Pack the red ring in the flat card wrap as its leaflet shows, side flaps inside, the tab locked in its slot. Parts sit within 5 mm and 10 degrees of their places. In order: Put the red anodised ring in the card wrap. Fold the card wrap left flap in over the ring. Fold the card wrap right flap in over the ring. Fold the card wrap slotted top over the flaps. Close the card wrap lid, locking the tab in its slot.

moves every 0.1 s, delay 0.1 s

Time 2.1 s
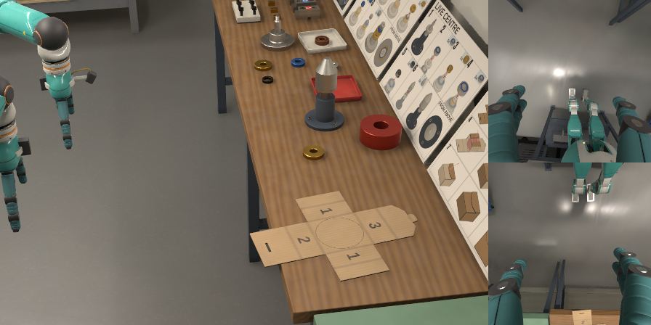C535 R386735559500600499480501598126t500425646i512574647m488574647e364690490 L391751652499600500520501402126t500575645i512426647m488426647e339705703

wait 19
B502500499
B507501497
B514502493
B522503490
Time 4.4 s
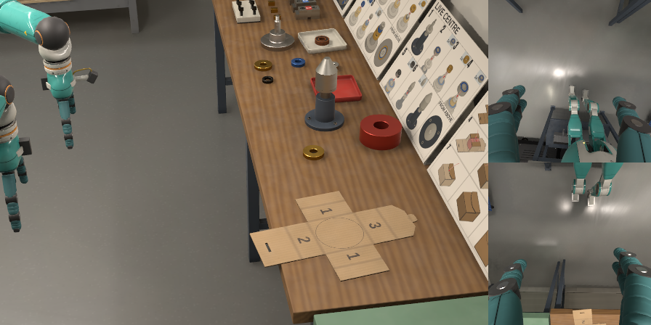C535 R387735559500600499481501598126t500425646i512574647m488574647e365690490 L393751652500600500519501402126t500575645i512426647m488426647e340705704

B530504487
B536505484
B541506481
B547507478
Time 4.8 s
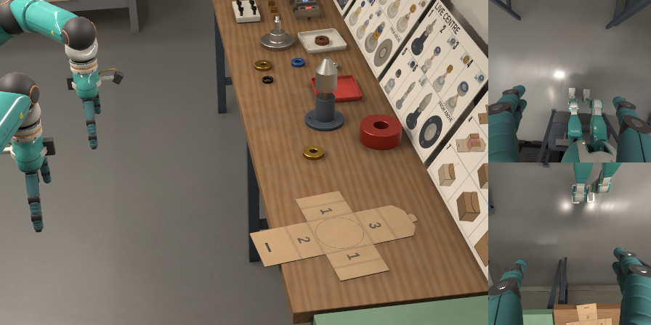C535 R399735559500600499485501599126t500425646i512574647m488574647e373690490 L409751652499600500515501401126t500575645i512426647m488426647e356705705

B552507476
B558507473
B561508472
B565508470
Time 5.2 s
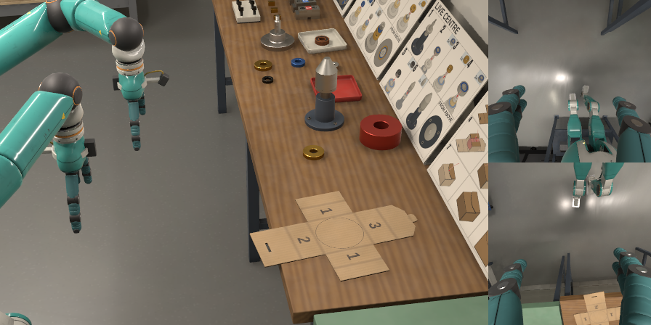C535 R419735558500600499493501600126t500425646i512574647m488574647e387690491 L436751649499600501507501400126t500575645i512426647m488426647e386705706

B567508469
B569508468
B570509468
B570509468
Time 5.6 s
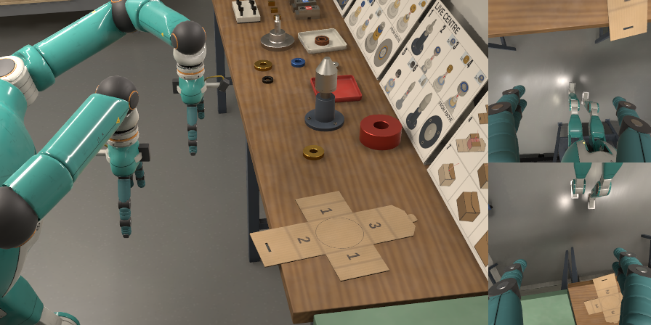C535 R445735553500600499503501600126t500425646i512574647m488574647e406690490 L470751643499600501498501400126t500575645i512426647m488426647e426705705

B571509467
B569508467
B568508468
B565508470
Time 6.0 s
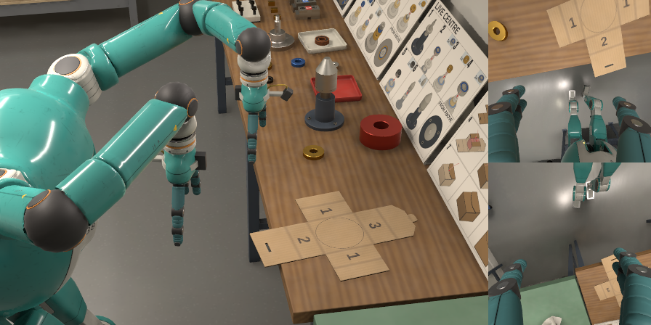C535 R470735547499600499513501599126t500425646i512574647m488574647e425690488 L504751633499600501488501401126t500575645i512426647m488426647e466705699

B561508472
B558508474
B552507476
B548506478
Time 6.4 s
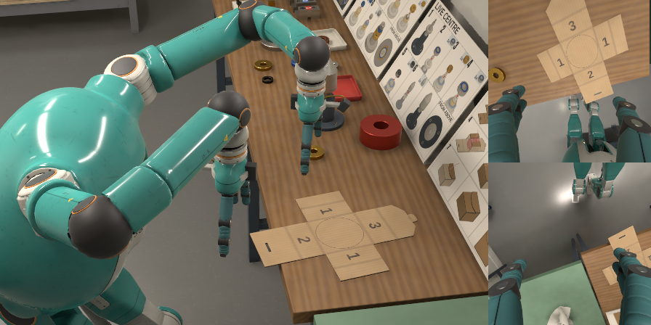C535 R491735539499600500521501598126t500425646i512574647m488574647e442690484 L533752622499600501479501402126t500575645i512426647m488426647e501705691

B542505480
B535505483
B529504486
B522503490
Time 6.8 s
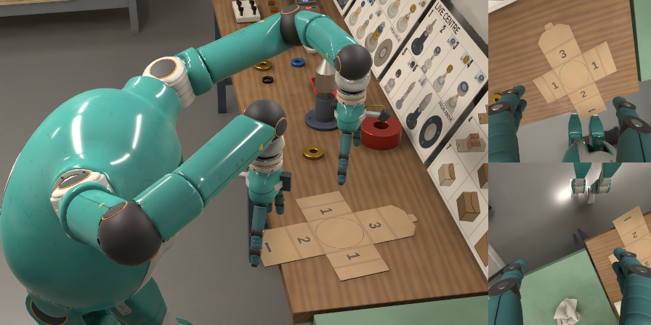C535 R505735532499600500527501596126t500425646i512574647m488574647e453690480 L551752613499600501474501404126t500575645i512426647m488426647e525705683

B515502493
B508502496
hold
hold
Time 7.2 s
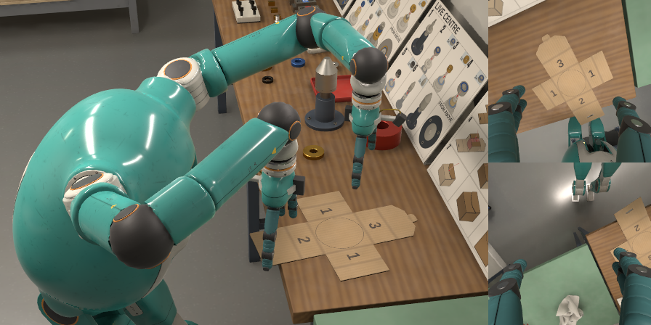C535 R509735530499600500528501596126t500425646i512574647m488574647e457690478 L557752610499600501472501404126t500575645i512426647m488426647e534705679

hold
hold
hold
hold
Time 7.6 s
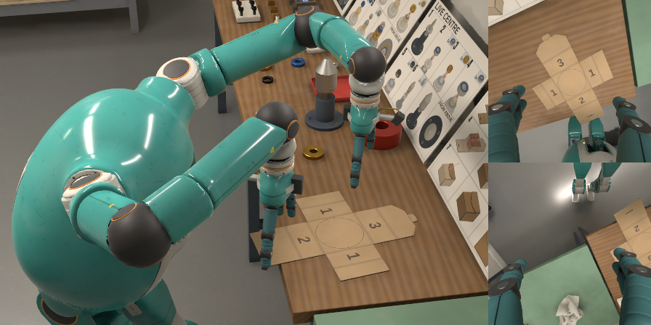C535 R509735530499600500528501596126t500425646i512574647m488574647e457690479 L556751610500600501472501404126t500575645i512426647m488426647e534705680

hold
hold
L506503517500495500500
L512506534500490500500
L514507544500487500500
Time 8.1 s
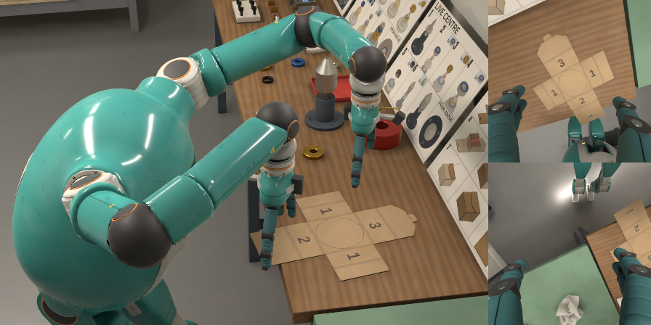C535 R509735530499600500528501596126t500425646i512574647m488574647e457690478 L558752613500600501475501403126t500575645i512426647m488426647e533705682

L515507548500486500500
L516507548500485500500
L516508548500485500500
L516508549500485500500
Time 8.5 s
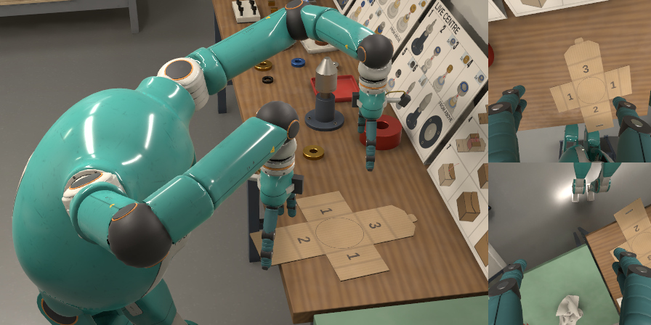C535 R509735530499600500528501596126t500425646i512574647m488574647e457690478 L564755633499600500495500400126t500575645i512426647m488426647e528708696

L516508549500486500500e482500523
L516508549501486500500
L516507548500486499500
L516507548500485499500
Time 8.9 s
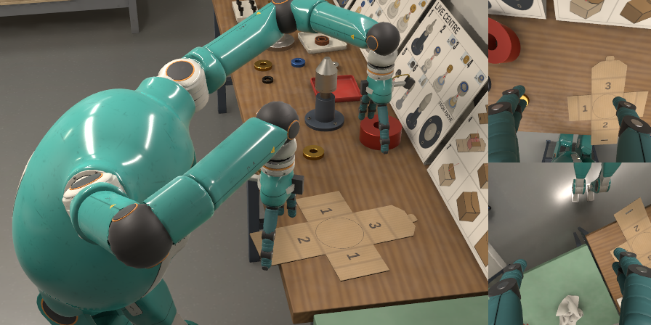C535 R509735530499600500528501596126t500425646i512574647m488574647e457690478 L571759654499600500517500402126t500575645i512426647m488426647e520709707

L516508548500485500500
L516508548501486500500
L516508548501486500500
L516508547500485499500
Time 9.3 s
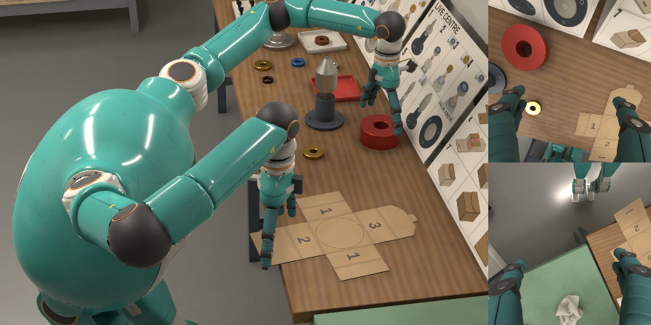C535 R509735530499600500528501596126t500425646i512574647m488574647e457690478 L579762675499600500539500408126t500575645i512426647m488426647e515710713

L516508548500485499500
L515507547501486500500e500501500
L514507545501487500500
L513506538500489499500
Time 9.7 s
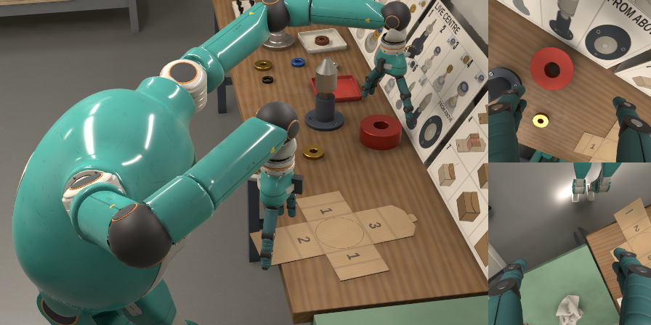C535 R509735530499600500528501596126t500425646i512574647m488574647e457690478 L586765696499600500558500419126t500575645i512426647m488426647e514712715

L511506533500490499500
L506503519501494500500
hold
hold
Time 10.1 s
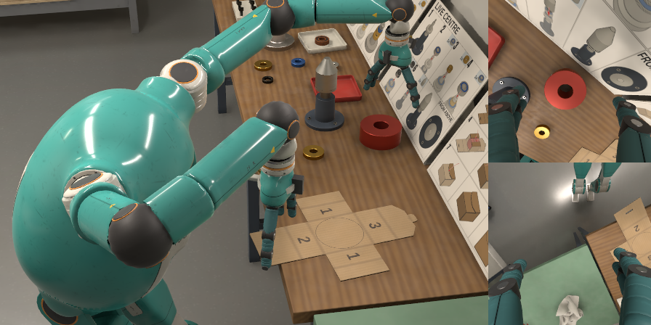C535 R509735530499600500528501596126t500425646i512574647m488574647e457690478 L590767710500600500569500428126t500575645i512426647m488426647e516713713

hold
hold
L496513498t500497500i500503500m500503500
L491527495t500494502i500505502m500505502
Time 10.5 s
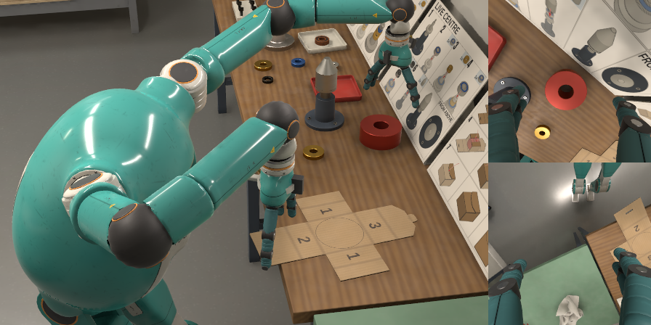C535 R509735530499600500528501596126t500425646i512574647m488574647e457690478 L590767710500600500569500428126t500575645i512426647m488426647e516713713

L488534494t500498500i500502500m500502500
L488535494t500495502i500504501m500504501
L491534496t500500499i500501499m500501499
L495531497t500494501i500504501m500504501
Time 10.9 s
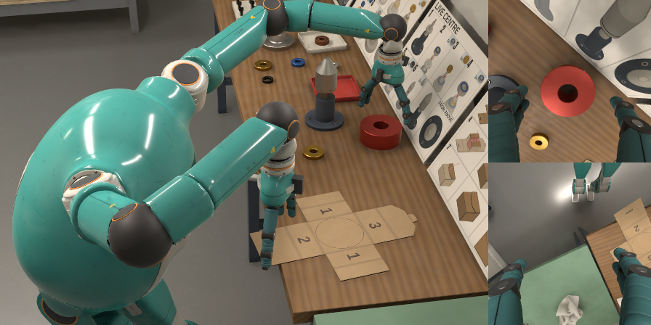C535 R509735530499600500528501596126t500425646i512574647m488574647e457690478 L585781707500600501569501428124t500571646i512430647m488430647e512716717

L498526498t500501499i500499499m500499499
L499521499t500495501i500504501m500504501
L500512500t500503499i500498499m500498499
hold
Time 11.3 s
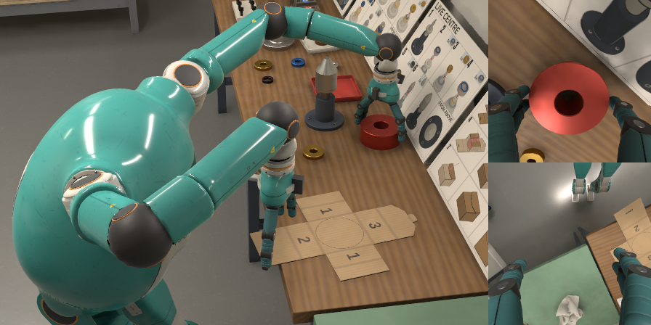C535 R509735530499600500528501596126t500425646i512574647m488574647e457690478 L584793706500600500569500428118t500568647i512432647m488432647e512719718

hold
L500500500t500497499i500503499m500503499
Lt500488500i500511500m500511500
Li500512500m500512500
Lt500492500i500506500m500506500
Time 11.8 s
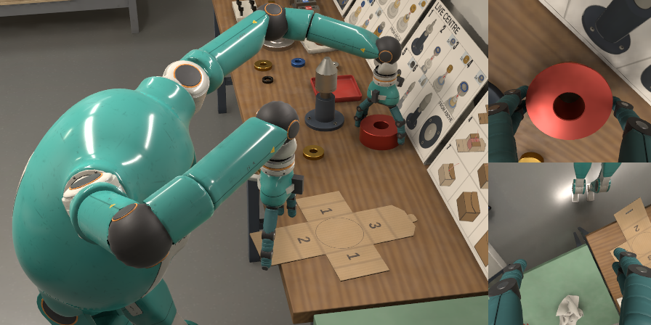C535 R509735530499600500528501596126t500425646i512574647m488574647e457690478 L584794707500600500569500428112t500565646i512436647m488436647e512719718

Lt500497501i500504501m500503501
Lt500485502i500512502m500511502
Lt500474502i500521503m500520503
Lt500473501m500520502
Lt500471500i500524501m500523501
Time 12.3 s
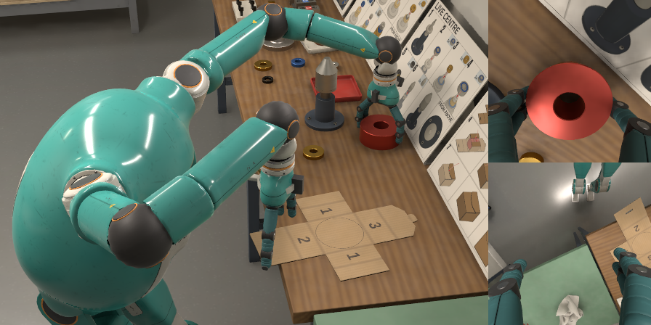C535 R509735530499600500528501596126t500425646i512574647m488574647e457690478 L584794707500600500569500428103t500560646i512440647m488441647e512719718

hold
hold
L500490501499499499500
L499480499499498499500
L497468490500497499500
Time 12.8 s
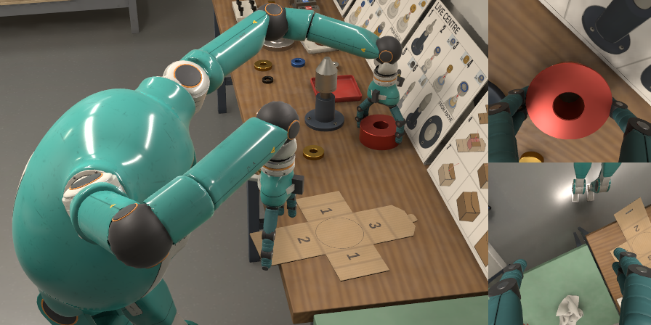C535 R509735530499600500528501596126t500425646i512574647m488574647e457690478 L584793707499600500569501428102t500560646i512440647m488441647e512719718

L493463479500497500500
L488473465500496500500e494488501
L484489455500496500500e497492500
L482498451500497500500e501495498
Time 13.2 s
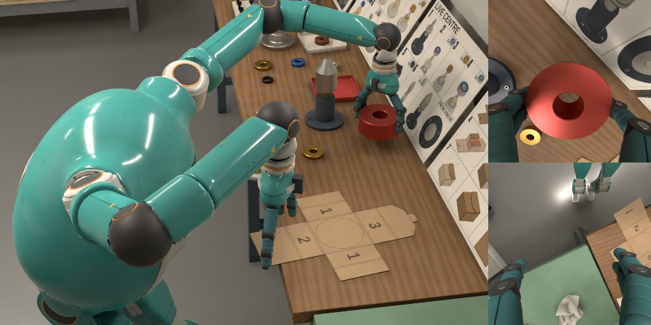C535 R509735530499600499528501596126t500425646i512574647m488574647e457690478 L581781698500600500573500432102t500560646i512440647m488441647e510714719

L482498450499496500500e504497496
L482496450499496500500e507498494
L481498451500496501500e510501492
L482497451500496500500e512501490
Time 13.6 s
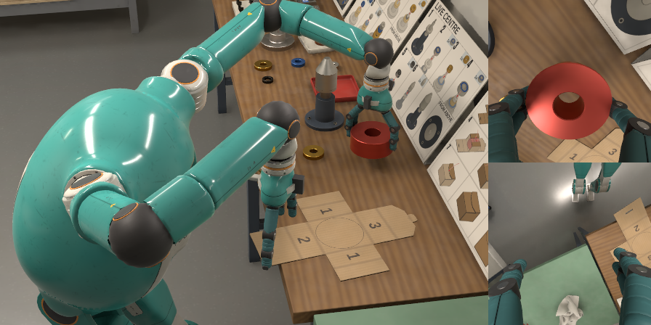C535 R509735530499600499528501596126t500425646i512574647m488574647e457690478 L573782677500600500577500436102t500560646i512440647m488441647e511713717

L481498450499496500500e515501486
L482498450499497500500e517501484
L482499450500497501500e520502480
L481500450500496501500e521504478
